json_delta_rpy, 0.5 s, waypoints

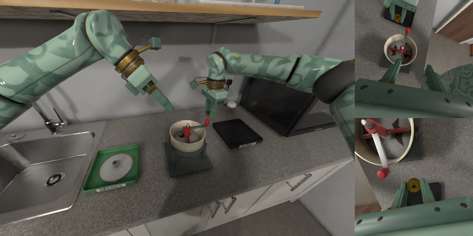R 544 -272 191, 0 1 -100, 100 6 0, 29. L 461 -70 310, -12 -59 -80, -99 -3 17, 57. Base. Head -15 35. Camera 152 -22 479, 79 -20 -58, -25 -97 0

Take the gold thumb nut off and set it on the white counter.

{"right": {"position": {"x": 15.1, "y": -32.3, "z": -112.3}, "rotation": {"roll": -0.2, "pitch": -0.1, "yaw": -33.7}, "grip": 0.00}, "left": {"position": {"x": 27.2, "y": -79.4, "z": -68.9}, "rotation": {"roll": 15.0, "pitch": -7.6, "yaw": -6.1}, "grip": 0.36}, "base": {"forward": 0.0, "left": 0.1, "turn_left": 0.0}}
